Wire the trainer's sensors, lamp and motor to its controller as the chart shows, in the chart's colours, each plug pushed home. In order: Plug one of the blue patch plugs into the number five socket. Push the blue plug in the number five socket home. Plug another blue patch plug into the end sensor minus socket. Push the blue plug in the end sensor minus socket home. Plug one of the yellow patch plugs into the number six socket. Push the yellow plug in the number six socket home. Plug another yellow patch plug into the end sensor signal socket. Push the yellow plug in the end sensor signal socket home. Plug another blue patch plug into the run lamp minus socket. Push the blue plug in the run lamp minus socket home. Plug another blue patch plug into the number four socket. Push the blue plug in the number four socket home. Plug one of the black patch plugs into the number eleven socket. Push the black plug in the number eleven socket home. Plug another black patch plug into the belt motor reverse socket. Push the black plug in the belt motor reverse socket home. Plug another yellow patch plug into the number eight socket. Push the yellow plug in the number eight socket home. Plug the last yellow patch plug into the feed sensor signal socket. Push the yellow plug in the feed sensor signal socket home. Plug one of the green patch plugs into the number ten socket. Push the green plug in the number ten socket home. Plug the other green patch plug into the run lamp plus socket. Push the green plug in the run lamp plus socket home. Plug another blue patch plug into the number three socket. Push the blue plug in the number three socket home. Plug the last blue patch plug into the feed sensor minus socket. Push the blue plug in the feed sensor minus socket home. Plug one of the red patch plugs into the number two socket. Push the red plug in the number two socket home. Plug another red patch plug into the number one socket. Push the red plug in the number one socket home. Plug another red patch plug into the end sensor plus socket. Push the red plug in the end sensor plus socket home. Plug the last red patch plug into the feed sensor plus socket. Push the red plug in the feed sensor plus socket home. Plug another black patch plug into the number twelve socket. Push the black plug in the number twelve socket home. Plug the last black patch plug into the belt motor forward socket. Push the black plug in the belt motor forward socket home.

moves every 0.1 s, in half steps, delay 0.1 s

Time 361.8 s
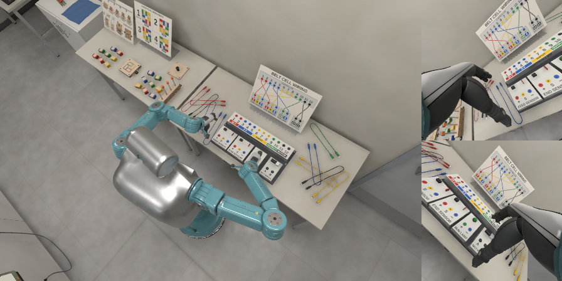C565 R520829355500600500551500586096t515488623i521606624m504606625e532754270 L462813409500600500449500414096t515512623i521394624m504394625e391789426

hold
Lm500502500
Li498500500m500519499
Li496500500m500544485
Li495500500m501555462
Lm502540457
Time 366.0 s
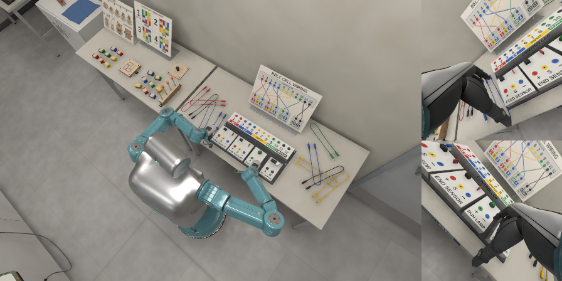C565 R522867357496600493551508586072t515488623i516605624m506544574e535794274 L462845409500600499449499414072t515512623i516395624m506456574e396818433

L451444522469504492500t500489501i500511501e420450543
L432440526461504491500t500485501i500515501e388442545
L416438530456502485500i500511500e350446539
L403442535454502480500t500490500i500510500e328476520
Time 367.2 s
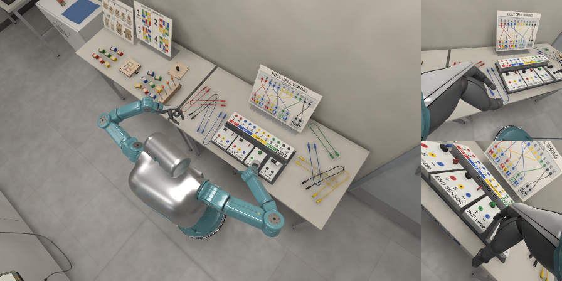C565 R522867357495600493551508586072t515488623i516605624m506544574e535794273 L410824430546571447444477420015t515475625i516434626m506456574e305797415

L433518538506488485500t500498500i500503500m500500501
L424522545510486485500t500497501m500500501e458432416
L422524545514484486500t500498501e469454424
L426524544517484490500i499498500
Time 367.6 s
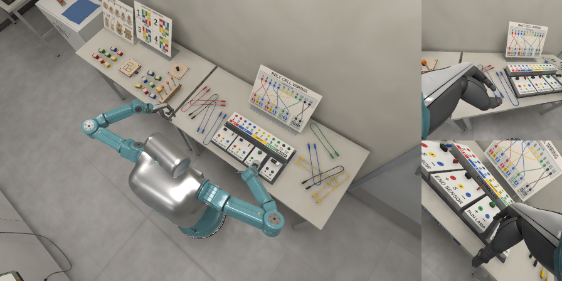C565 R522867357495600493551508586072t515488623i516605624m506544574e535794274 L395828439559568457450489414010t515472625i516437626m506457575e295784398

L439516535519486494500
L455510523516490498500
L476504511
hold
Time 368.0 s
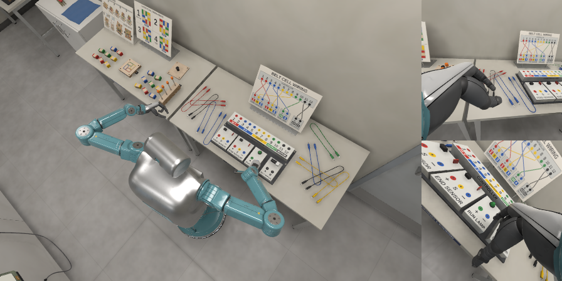C565 R522867357496600493551508586072t515488623i516605624m506544574e535794274 L386830445564570469457499410010t515471625i515436626m506456575e293781390

L500500500502500500500
hold
L500500500500500500500
B502504502
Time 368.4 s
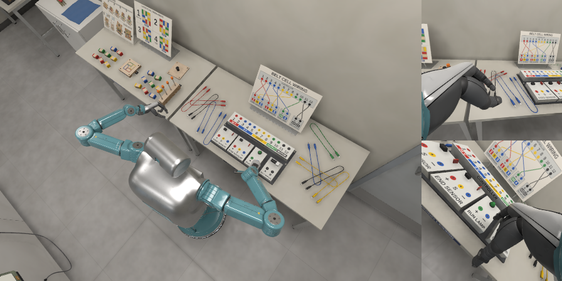C565 R522867357496600493551508586072t515488623i516605624m506544574e535794274 L385830445564571470457500410010t516471625i515436626m506456575e293781389

B506515508
B512529517
B517541523
B520547527
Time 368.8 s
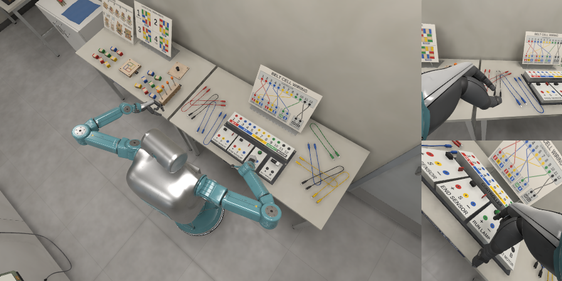C565 R513867372496600493547508588072t515488623i516605624m506544574e530794289 L373830453565571472461500408010t516471625i515436626m506456575e283781394

B520547526
B517540523
B512528516
R502500498502500500500 B505512508
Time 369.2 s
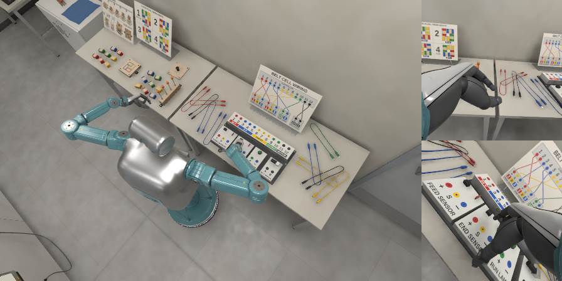C565 R497867395497600492541509591072t515488623i516605624m506544574e521794313 L352831467567570477467500405010t515471625i515436626m506456575e266782401

hold
hold
hold
R498500502
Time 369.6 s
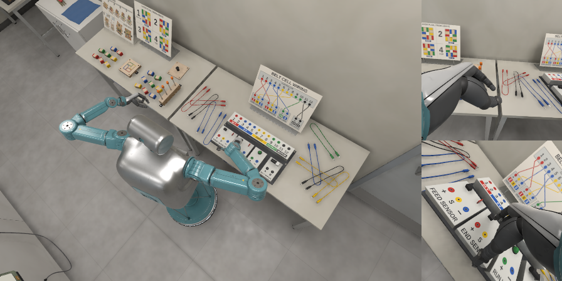C565 R497867395496600493540508591072t515488623i516605624m506544574e520793314 L352830466567571477468500405010t515471625i515436626m506456575e266782400

hold
hold
hold
hold
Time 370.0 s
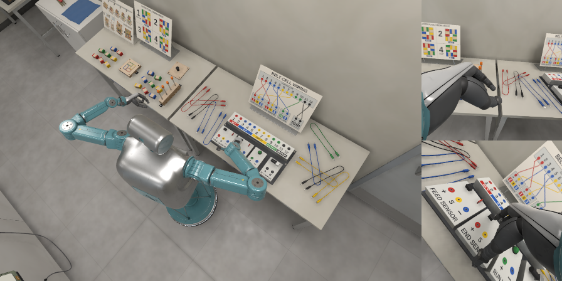C565 R497867395496600493541508591072t515488623i516605624m506544574e520793314 L352830466567571477468500405010t515471625i515436626m506456575e266781400

hold
hold
R495500509498498498500t500504501i500496501
R490498519497494496500t500510501i500491501
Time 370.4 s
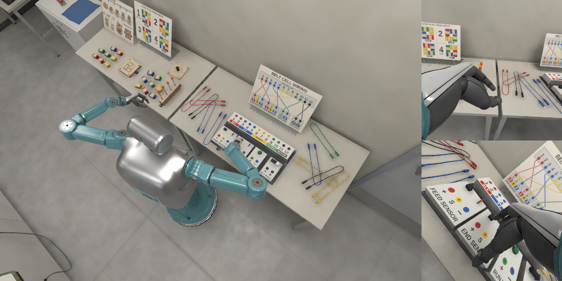C565 R497867396497600492540508591070t515489623i516604624m506544574e520797314 L352830466567571477468500405010t515471625i515436626m506456575e266781400

R482496530495490493500t500511501i500488501
R473490543495484491500t500513500i500487500
R452482565495476487500t500512500i500487500
R437474585496468483500t500512500i500487500
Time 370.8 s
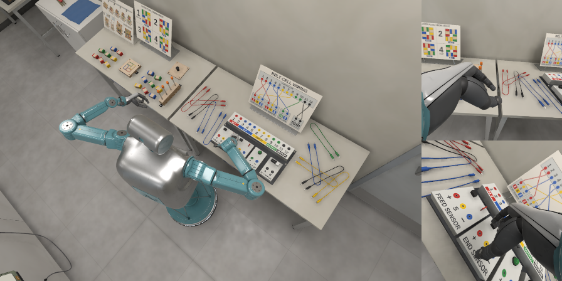C565 R491865404504599489530509595046t515504624i516588625m506544574e517826323 L352830466567571477468500405010t515471625i515436626m506456575e266781400

R426468596496460479500t500513500i500487500
R424466598495454477500t500512500i500488500
R427470592493448475500t500510500i500488500
R434474583491446475500t500509500i500489500
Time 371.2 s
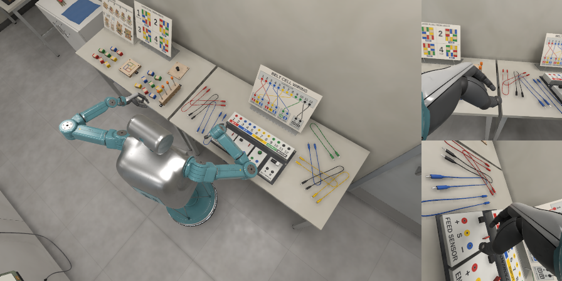C565 R476858424524597490499511599024t515519624i516572625m506544574e509839356 L352830466567571477468500405010t515471625i515436626m506456575e266781400

R443480570489446476500t500509500i500496500
R451486559487448476500t500509500i499495500
R458490549485448476500t500503499i500494499m500500499
R463492542483448476500t500501500i500499500m500499500
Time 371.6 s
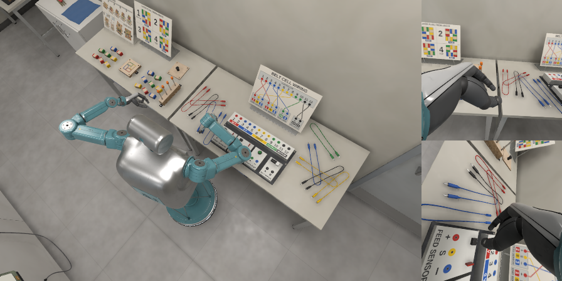C565 R467855436542590493469522592012t515528624i515566625m506544574e504836372 L352830466567571477468500405010t515471625i515436626m506456575e266781400

R468496534483448476500t500502500i500498500m500499500
R472498531483448476500t501512497i501490497m500500498
R477500527481450476500t500502500i499500500m500501500
R479502524481450474500
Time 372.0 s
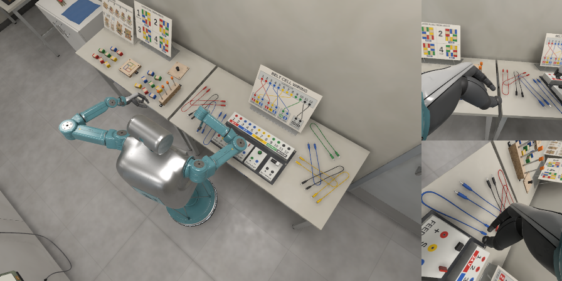C565 R461854444559580501443541571002t516534623i516558624m506543573e499830384 L352830466567571477468500405010t515471625i515436626m506456575e266781400

R482502520481450474500i499506502e486462537
R484504516479450473500e490452535
R488506515477452473500e486458533
R490506513477452473500
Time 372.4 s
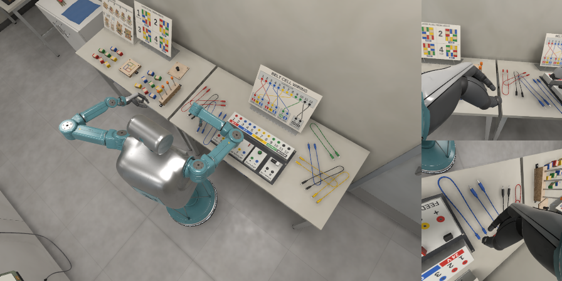C565 R457854449573566516433565536009t515530624i515564626m506544574e494820394 L352830466567571477468500405010t515471625i515436626m506456575e266781400

R491506511477452473500
R493508509477452473500e475492521
R495510507477452473500e478496517
R497512506477454471500
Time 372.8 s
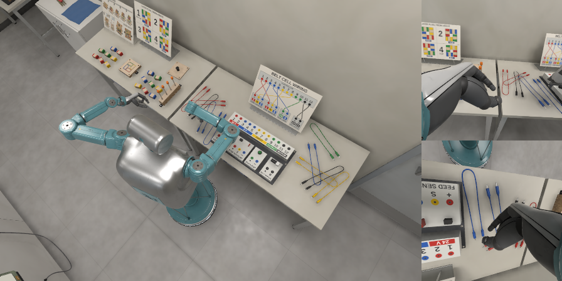C565 R456856451577555533441581501009t515530624i515564626m506544574e489818399 L352830466567571477468500405010t515471625i515436626m506456575e266781400

R500510504475454471500
R502510504473454471500
R503512504473454471500
R504514502474456469500
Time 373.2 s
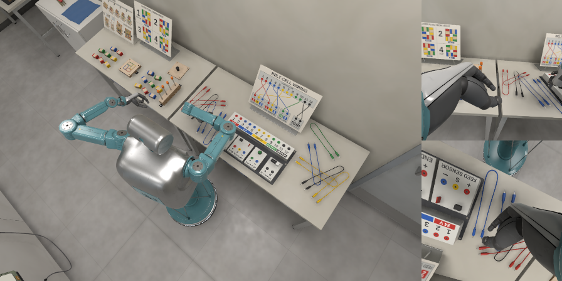C565 R456857453575547547462588472009t515530624i515564626m506544574e486815401 L352830466567571477468500405010t515471625i515436626m506456575e266781400

R504516500474458469500
R506516501474458469500
R508516501472458468500
R508518501470458466500
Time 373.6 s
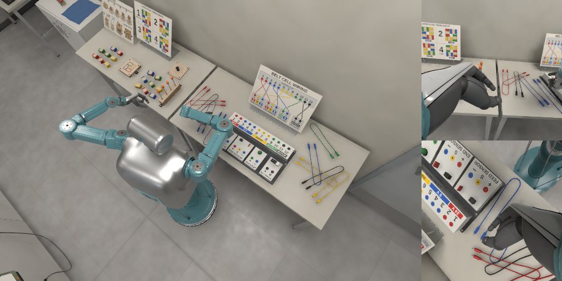C565 R457860454568541561496586448009t515530624i515564626m506544574e483813404 L352830466567571477468500405010t515471625i515436626m506456575e266781400

R510520501470460466500
R510522501470462466500
R512522501470462466500
R512524503470462464500
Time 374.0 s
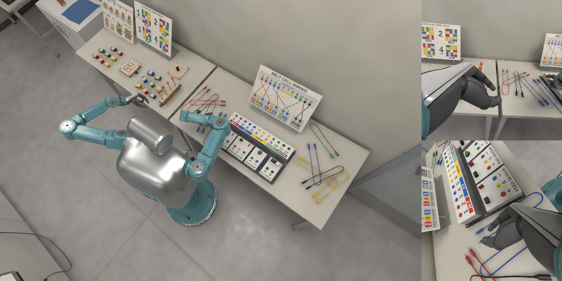C565 R459865454558539571533569435009t515530624i515564626m506544574e479811406 L352830466567571477468500405010t515471625i515436626m506456575e266781400

R512528503470464462500
R511532505470466460500
R511536507470468460500
R511540509473470458500e474540499
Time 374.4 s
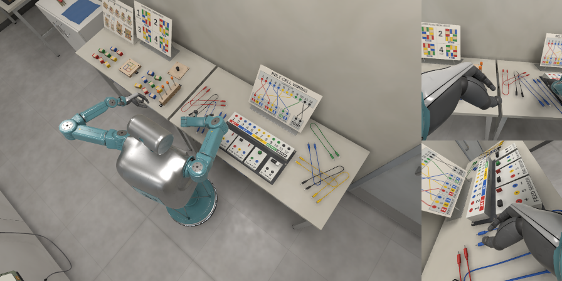C565 R461871456550540577566540436009t515530624i515564626m506544574e474811408 L352830466567571477468500405010t515471625i515436626m506456575e266781400

R509540511477474459500e479558491
R507538511480478463500e479558489
R503532510485482470500e481548490
R501526510491488477500e483540490
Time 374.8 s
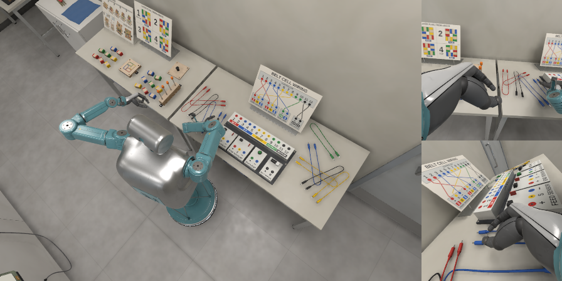C565 R463880459547539579585506447009t515530624i515564626m506544574e468823407 L352830466567571477468500405010t515471625i515436626m506456575e266781400

R501516506496494485500e489524493
hold
hold
hold
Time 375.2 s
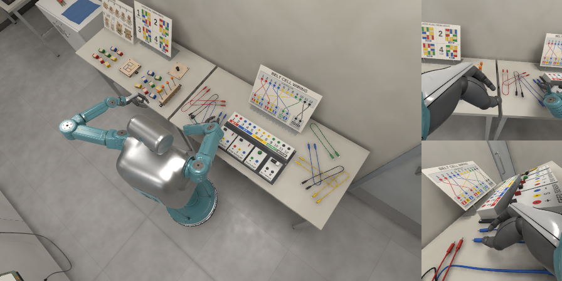C565 R463882460547537580586500449009t515530624i515564626m506544574e466826406 L352830466567571477468500405010t515471625i515436626m506456575e266781400

R512504518e505506495
R526508537500500502500e505512493
R529514544e503518490
R524518537e497522490
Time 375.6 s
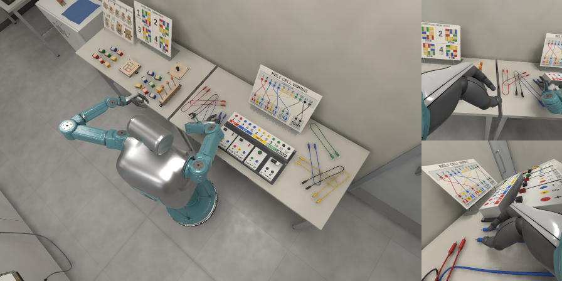C565 R467883466547538580586500449009t515530624i515564626m506544574e467828405 L352830466567571477468500405010t515471625i515436626m506456575e266782400

R517522526e493524489
R508522515e489518491
R503518506e493518491
R500512502e497514492
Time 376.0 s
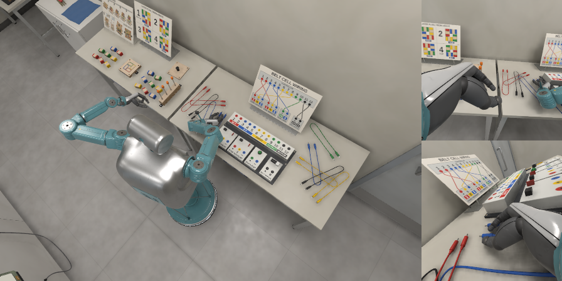C565 R469887470547538580586500449009t515530624i515564626m506544574e465832403 L352830466567571477468500405010t515471625i515436626m506456575e266782400

hold
R500504500m500499500
hold
hold
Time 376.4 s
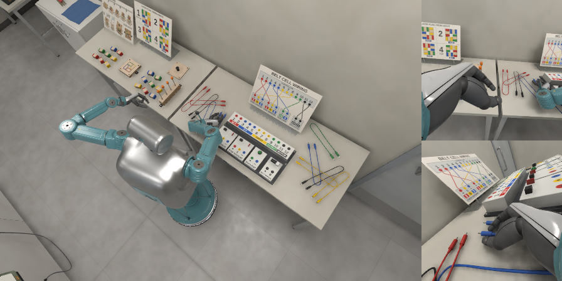C565 R469888470547538580586500449009t515530624i515564626m506544574e464834402 L352830466567571477468500405010t515471625i515436626m506456575e266782400

Rt499501500i500498500
Rt500505500i501494500
Ri501494500
Rt500505500i501493500
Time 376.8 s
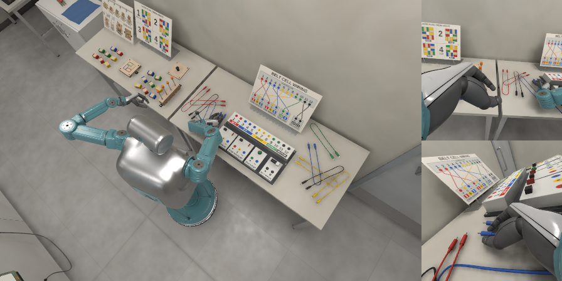C565 R469888470547538580586500449003t516533624i516559626m506543574e464834402 L352830466567571477468500405010t515471625i515436626m506456575e266782400

Rt499504500
Rt500504499i501494498
Rt500509497i501489496m500500497
Rt500513496i502486495
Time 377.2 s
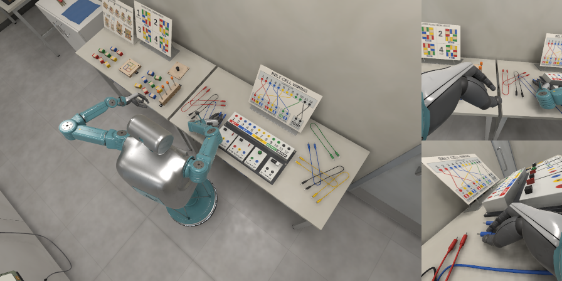C565 R469888470547538580586500449001t516534625i516557626m506543574e464834402 L352830466567571477468500405010t515471625i515436626m506456575e266782400

Rm500500497
Rm500500497
Rm500500497
Rm500500497
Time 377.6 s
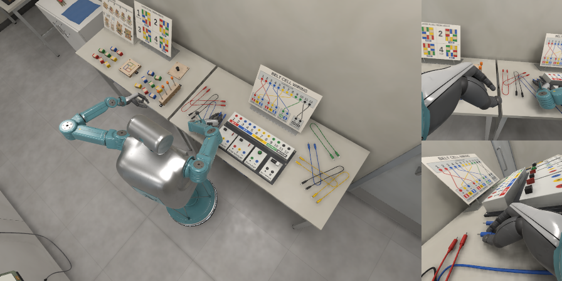C565 R469888470547538580586500449001t516534625i516556626m506544570e464834402 L352830466567571477468500405010t515471625i515436626m506456575e266782400

hold
Rm500500497
hold
Rt500513496m500500497
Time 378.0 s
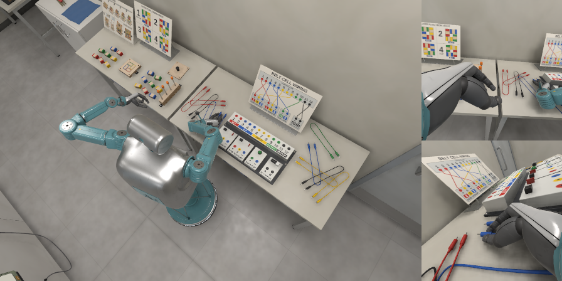C565 R469888470547538580586500449001t516535625i516556626m506544567e464834402 L352830466567571477468500405010t515471625i515436626m506456575e266782400

R502484498500500502500t501516495i503484494m500500497
R504460498502504504500i503483494e528484501
R511442495506514515500m500501498
R519438492511526525500
